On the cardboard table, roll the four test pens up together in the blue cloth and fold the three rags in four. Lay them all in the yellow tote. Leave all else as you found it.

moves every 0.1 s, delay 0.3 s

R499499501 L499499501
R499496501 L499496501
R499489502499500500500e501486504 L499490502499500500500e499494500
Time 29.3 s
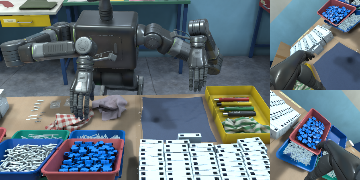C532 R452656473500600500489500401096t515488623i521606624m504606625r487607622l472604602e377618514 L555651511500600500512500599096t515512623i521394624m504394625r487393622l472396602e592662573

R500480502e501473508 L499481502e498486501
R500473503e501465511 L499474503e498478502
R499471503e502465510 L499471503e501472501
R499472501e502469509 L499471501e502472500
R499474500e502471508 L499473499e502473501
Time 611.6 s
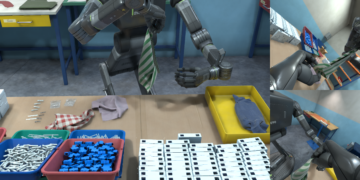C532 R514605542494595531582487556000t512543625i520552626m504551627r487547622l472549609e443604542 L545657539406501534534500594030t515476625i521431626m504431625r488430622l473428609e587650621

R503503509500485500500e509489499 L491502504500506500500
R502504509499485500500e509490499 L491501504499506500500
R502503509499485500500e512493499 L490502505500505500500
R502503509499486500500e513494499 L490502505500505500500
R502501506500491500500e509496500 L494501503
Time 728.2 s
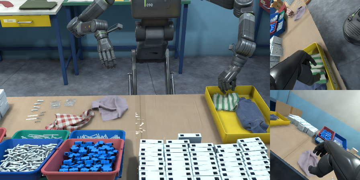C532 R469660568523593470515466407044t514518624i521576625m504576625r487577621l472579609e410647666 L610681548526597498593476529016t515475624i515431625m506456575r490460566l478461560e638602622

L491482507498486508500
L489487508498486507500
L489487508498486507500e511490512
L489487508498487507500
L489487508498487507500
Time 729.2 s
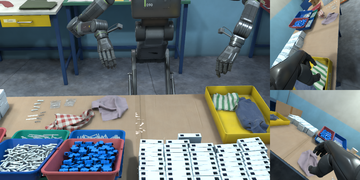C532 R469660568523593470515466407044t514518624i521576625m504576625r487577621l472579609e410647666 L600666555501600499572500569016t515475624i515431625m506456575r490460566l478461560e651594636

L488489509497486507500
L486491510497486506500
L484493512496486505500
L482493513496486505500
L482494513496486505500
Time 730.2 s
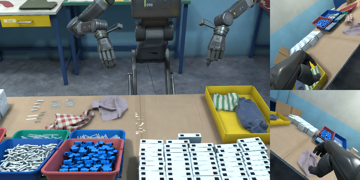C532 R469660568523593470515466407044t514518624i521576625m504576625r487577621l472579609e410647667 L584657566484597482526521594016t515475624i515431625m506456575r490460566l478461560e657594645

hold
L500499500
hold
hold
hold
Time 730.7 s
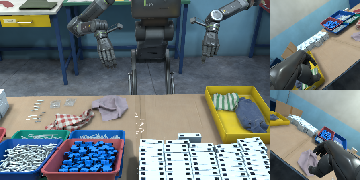C532 R469660568523593470515466407044t514518624i521576625m504576625r487577621l472579609e410647667 L580655568482596477515525596016t515475624i515431625m506456575r490460566l478461560e656597644

hold
L500500499
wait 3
Lt500501500i500498500
Lt500509502i500489502m499500510r500501505l501500501
Lt500522502i500478502m498486534r500499525l502503513
Lt501531499i503470499m497456547r498473550l499491538
Lt501528497i503478497m499442537r497446550l493459546
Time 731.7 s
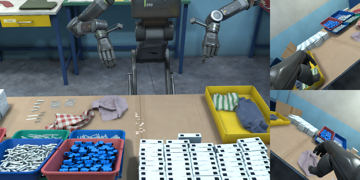C532 R469660568523593470515466407044t514518624i521576625m504576625r487577621l472579609e410647667 L580656568482596477515525596025t514480625i515424627m506457581r490461569l479461561e656597644

Li505485497m500458516r498437528l491435527
Lm501479501r500464506l494447505
Lm500490499r500482498l499473494
Lr500492498l501491496
hold
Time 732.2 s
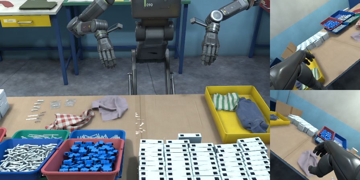C532 R469660568523593470515466407044t514518624i521576625m504576625r487577621l472579609e410647667 L580656568482596477515525596096t515512623i520395624m504401626r487401623l471405607e656597644

Ll500498499 B501499503
B506493512
B513483528
B522474545
L495500497500500499500 B528467558
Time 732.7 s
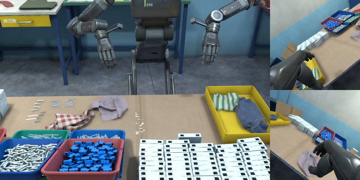C532 R471660566523593470517466407044t514518624i521576625m504576625r487577621l472579609e410647664 L582655568482596477513526596096t515512623i521394624m504394625r487393621l472396602e656597645

L497500497 B534461567
B536459572
B535460572
B533463568
B528468558
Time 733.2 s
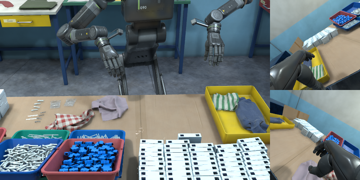C532 R479660541529593476534466412044t514518624i521576625m504576625r487577621l472579609e401647624 L587655565488596474494526596096t515512623i521394624m504394625r487393621l472396602e646597656

B522474545
B513484529
B506493513
hold
hold
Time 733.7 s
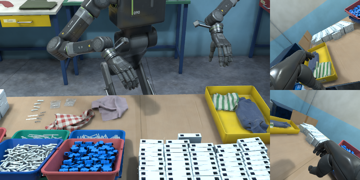C532 R494661519533593482551467421044t514518624i521576625m504576625r487577621l472579609e401647587 L595656563493596472475525593096t515512623i521394624m504394625r487393621l472396602e635597665

hold
hold
hold
hold
hold
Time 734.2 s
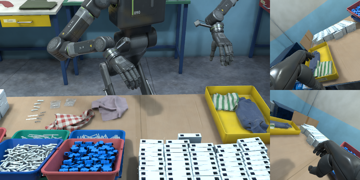C532 R495660521533593482551466421044t514518624i521576625m504576625r487577621l472579609e401647586 L596656565493596472475526593096t515512623i521394624m504394625r487393621l472396602e635597665

hold
R490503501504499505500t501503500i500498500m500498500r500498500l500498500 L491499505496504501500t500498500i500507501m500504500r500503500l500502501
R480507501508497510500t501504500i500499500m500499500r500496500l500496500 L482500510493508502500t500492501i500512501m500509500r500509500l500506503
R474508502511496512500t501509499i500496500m500498500 L477500513491510503500t500487501i500515501m500513500r500512500l500508504
R474508502511496512500t500501500i500500501m500500501 L477500513491511503500t500485501i500512500m500513500r500512500
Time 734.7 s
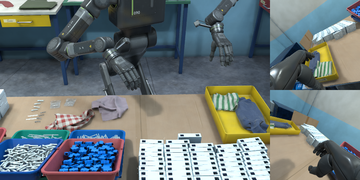C532 R492662521529595485553472420042t515519624i521576625m504576625r487576621l472578609e400646586 L593656565491595469478529593096t515510623i521399625m504396625r487395621l472397603e635597666

R474508502511496512500t500505499i500497500m500498500 L477500513491511503500t500487500i500512500m500513500r500512500l501505502
R475509502511496512500t499497500 L478500512491511503500t499487500i500512500m500512500r500512500l501507503
R475510502511496513500m500498500 L477500512490511504500t500487500i500511500m500512500r500512500l501512503
R475512502510496513500 L476501512490511504500t500495500i500505500m500506500r500511500l500516502
R475515502509495513500m500499500 L474503511490511505500t500497500i500503500m500505500r500505500
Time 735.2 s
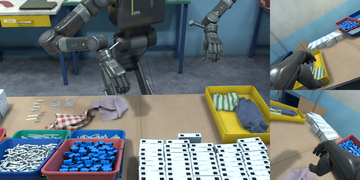C532 R479666522511599504561496421034t515525624i521573625m504574625r487573621l472575609e394633581 L583655571481589458492541591060t515492624i521418625m504415625r487413621l472406607e634603675

R475517502508495513500 L473504511490512505500t500498500m500503500r500504500l500502499
R475519502508494513500 L472504511490512505500t500497500l500501500
R475520502508494512500 L472504510490512505500t500499500i500502500m500500501
R477519502507494511500 L473504509490511505500t500493499i500504499m500502500e491529510
R480517502506495511500 L476504509491510505500t500498500i500501500m500501500e488531511
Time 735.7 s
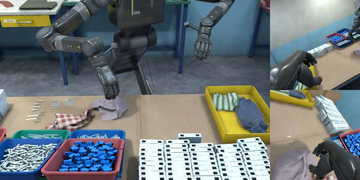C532 R465674524487597520566523428036t515521624i521572625m504573625r487573621l472575609e393629578 L569657577465579449506556582045t515484624i521424625m504424625r487424622l473421609e632612681

R485513502505496509500 L482503507493508504500i500499500
R492507501 Lt500502500
L498500501
Lt500501500i500499500
hold
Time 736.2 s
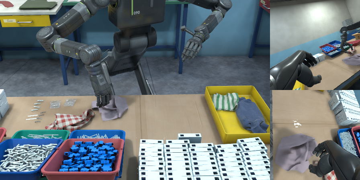C532 R456682526471591528566541437036t515521624i521572625m504572625r487573621l472575609e394629577 L558658581451569446514567573041t515481624i521426625m504425625r487424622l473422610e627625686

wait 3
R501499500
hold
hold
R501500500
hold
hold
Rt500499501i500502501
Rt500493502i499509502m500491495r500496499l501499500
Rt500482502i497519502m501481481r501482489l503487497
Rt501476500i495527498m502473463r502470469l506470483
Rt501476497m502481457r503472454l506465461
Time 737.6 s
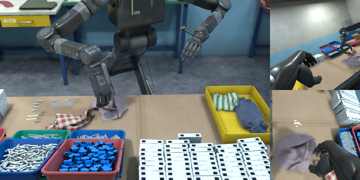C532 R456682526471591528566540437041t515517625i520578627m504567622r487570620l473574609e394629577 L558658581452569446514567573043t515482624i521425625m504425625r487424622l473422610e627625686

Rt500483497i497514497m501491474r501487460l503479458
Rm500499488r501498477l500494471
Rt500496499m500500495l500501490
Rl501500498
Rt500506501i500493501r500500499l501501497
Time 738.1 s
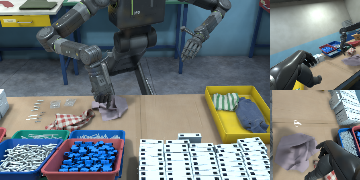C532 R456682526471591528566540437071t515488623i515605624m506543577r490540568l478538563e394629577 L558658581452569446514567573043t515482624i521425625m504425625r487424622l473422610e627625686

R499501500501500501500t500512502i500487502r500500499
R498503500501501502500t500515501i500484501
R497504501502501502500t500513500i500487500
R497505501502501502500t500510500i500488500
R497505501502501502500t500511500i500488500
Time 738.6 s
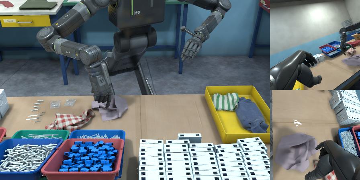C532 R455683526470591529565542436050t515501625i515590625m506543574r490540566l479539560e394629577 L558658581452569446514567573043t515482624i521425625m504425625r487424622l473422610e627625686

R497505501t500513500i500488500
R497504501501501501500i500489500
R497504501502501502500t500509500i500495500
R497504501502502502500t500499500
R497504500502501502500t500505499i500493499m500500499r500500499l500500499
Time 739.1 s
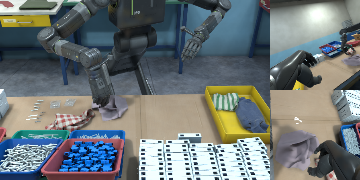C532 R453685526468589532563546437025t515518625i515572625m506543574r490540566l479539560e395630577 L558658581452569446514567573043t515482624i521425625m504425625r487424622l473422610e627625686

R497505500502501502500t500503500i500498500m500501500r499500500l500500499
R497505501t500504499i500497499r500500499
R497506501501501501500t501510498i501492498m500500498r500501498l500500498
R497507501t500501500i500501500m500500501r500500501l500500501
R497508502i499504501r500500501l500500501
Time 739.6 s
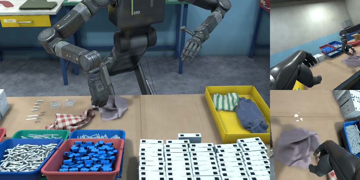C532 R451688527466587536560550437018t515523624i516568625m506544574r490540565l479539559e396631576 L558658580452569446514567573043t515482624i521425625m504425625r487424622l473422610e627625686

R497508502
R497508501
R498509501
R499506501t500499500
hold
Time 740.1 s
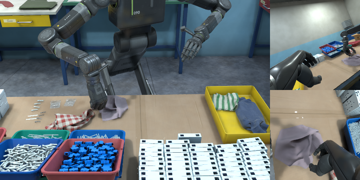C532 R450692528466587537560550437018t515524624i515570625m506544574r490540566l478539560e395632577 L558658581452569446514567573043t515482624i521425625m504425625r487424622l473422610e627625686

R500499500
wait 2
R500499501t500498500i500502500
R498500502
R497501504
R496501505
R497501505
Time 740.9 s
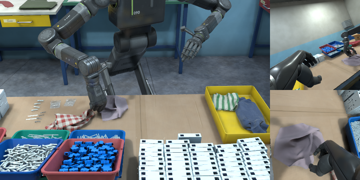C532 R449694528466587536560550437020t515523624i515571625m506544574r490540566l478539560e395632578 L558658581452569446514567573043t515482624i521425625m504425625r487424622l473422610e627625686

R497500505
R497500505
R497500505
R498499505
R498498505t500501500i500499500
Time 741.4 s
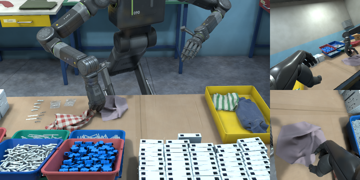C532 R447694531466587536559550437022t515522624i515572625m506544574r490540566l478539560e392630580 L558658581452569446514567573043t515482624i521425625m504425625r487424622l473422610e627625686

R499497504t501507499i501493499m500500499r500500499l501500499
R500495502t501512498i501488498m500500497r500500497l501500497
R501493500t501517496i502484496
R502493499t501514497i502487497m500500497r500500497l501500497
R502494499t501510498i501491498m500500497r500500497l501500497
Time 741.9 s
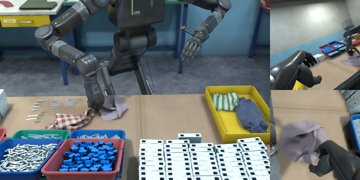C532 R446694533466587536560550437016t515525624i516568625m506544574r490540565l479539559e391628581 L558658581452569446514567573043t515482624i521425625m504425625r487424622l473422610e627625686

R502495500t500503500i500497500m500500497
R501497500t499499501i499501501m500500497r500500497l500500498
Rt499498501i499502501m500500497l500500498
Rt499497501i499503501m500500497r500501498l500501498
R501499500t500497502i499503502m500501498l500501499
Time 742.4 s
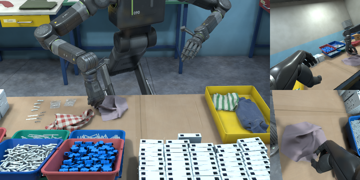C532 R447691533466587536560550437000t516540621i517554622m506544569r490540561l479539554e390627580 L558658581452569446514567573043t515482624i521425625m504425625r487424622l473422610e627625686

Rt500497501i499503501m500501500r499502500l500501501
Rt500489502i499510502m500500504r500499504l500499504
Ri499509501m500499508r500499504
hold
Rm500499504r500500502l500500502
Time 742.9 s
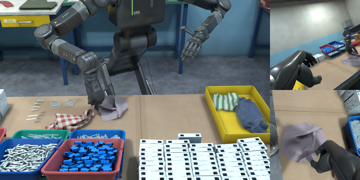C532 R447691533466587536560550437008t515531624i516563625m506544568r490540561l479539555e391627580 L558658581452569446514567573043t515482624i521425625m504425625r487424622l473422610e627625686

Rm500500502r500500502
R501500499502500502500t500503500i500498500r500500503l500500503
R504500496505500505500t500508499i500495499m500501500l501500502
R506500493507500507500t500503500i500498500
R507500493508500508500t500504500i500495500
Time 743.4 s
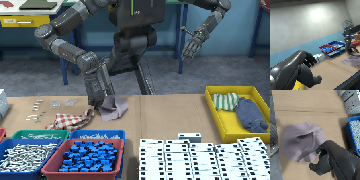C532 R447691533465586537559551438014t515527625i515567625m507543574r490540564l478539558e391628580 L558658581452569446514567573043t515482624i521425625m504425625r487424622l473422610e627625686

R505500494507500507500t499503500
R504500496504500504500t500504500i501495500
R503501498t500504500i501495500
R502501499t500504500i500495500
R501501499t500504500i500495500
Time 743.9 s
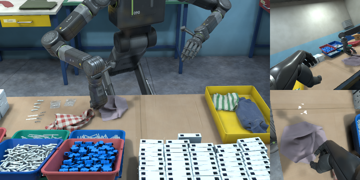C532 R449691530456577547553564444003t515534624i516560625m507544574r490540566l479539559e401634573 L558658580452569446514567573043t515482624i521425625m504425625r487424622l473422610e627625686

R501500499t500504500i501495500
Rt500504500i501495500
Rt500504500i501495499
Rt500506500i501493498
Rt500507499
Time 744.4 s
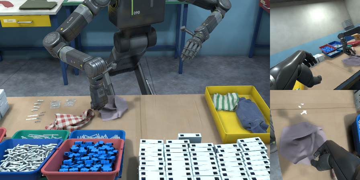C532 R450692529456577547553564444000t515538625i517554626m507544574r490540566l479539559e402635573 L558658580452569446514567573043t515482624i521425625m504425625r487424622l473422610e627625686

Rt500505498i500495499
Rt501510496i501490497m500500499r500500499l500500499
Rt501515494i502485494m500500497r500500497l500500497
Rt502518494i503485494
Rm500500497r500500497l501500497
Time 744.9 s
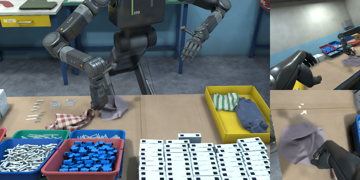C532 R450692529456577547553564444000t515538625i516553626m507544574r490540565l479539559e402635573 L558658581452569446514567573043t515482624i521425625m504425625r487424622l473422610e627625686

Rm500500497r500500497l501501498
Rt501516494m500500497l501501498
Ri501484494m500500497r500500497l500500498
Rm500500497l500500498
Rm500500497r500501497l500500498
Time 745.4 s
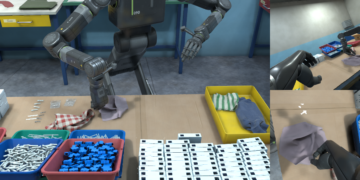C532 R450692529456577547553564444000t516540625i518553626m507544568r490540561l479540555e402635573 L558658580451569446514567573043t515482624i521425625m504425625r487424622l473422610e627625686

Rm500500497l500501498
Rm500500497
Rm500501498r499501499l500501499
Rl500501499
Rr499501499
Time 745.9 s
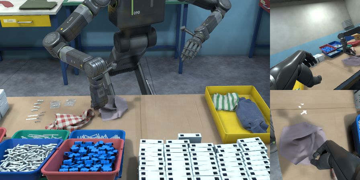C532 R450692529456577547553564444000t516539625i518553626m507544563r491541557l479540552e402635573 L558658580451569446514567573043t515482624i521425625m504425625r487424622l473422610e627625686

Rr500501499
Rr500502499
R501498500
R501491501496500496500
R501482502491500492500
R500477502488500489500
R500475502488500489500
R501475502489500489500
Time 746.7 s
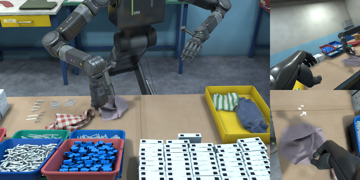C532 R450687530462583540557555439000t516539625i518553626m507545563r490543556l478541551e398632575 L558658580451569446514567573043t515482624i521425625m504425625r487424622l473422610e627625686

R503474502489500489500
R505472501491501489500
R506471500494501490500
R508469500496501491500
R508469500496501491500
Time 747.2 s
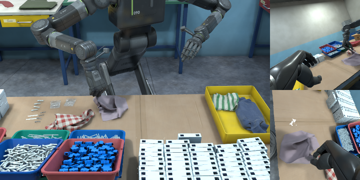C532 R452674530479595523565531431000t516539625i519553626m507545563r490543556l478541551e385618582 L558658581451569446514567573043t515482624i521425625m504425625r487424622l473422610e627625686

R508468499495501491500
R509469499496500491500e495437500
R511469500496500492500e499434500
R512469499496501492500e501448503
R515471500498501493500e501478502
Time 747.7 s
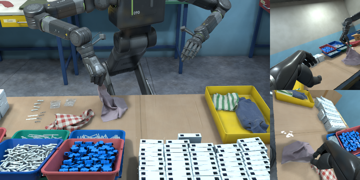C532 R456660529493598516568517428000t516540625i519553626m507545563r490543556l478541551e380596583 L557658581452569446514567573043t515482624i521425625m504425625r487424622l473422610e627625686

R516473500500500495500e502500498
R518474500500500496500e502501496
R519474500500500496500e506489494
R521474501500500496500e509478493
R522475501500500497500e510476492
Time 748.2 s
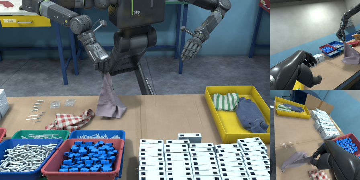C532 R464646529504599512568507427000t516540625i519553626m507545563r490543556l478541551e381584583 L558658581452569446514567573043t515482624i521425625m504425625r487424622l473422610e627625686

R521474501500500497500e511476493
R520475500500500496500
R520477501500500496500
R520478501500500497500
R520480502500500498500
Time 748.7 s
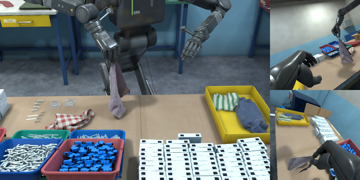C532 R475633529509599512569502427000t516540625i519553626m507545563r490543556l478541551e386572580 L558658581451569446514567573043t515482624i521425625m504425625r487424622l473422610e627625686

R521481503499500498500
R520483504
R520484504499500499500
R520484503499500499500
R520484503499500499500
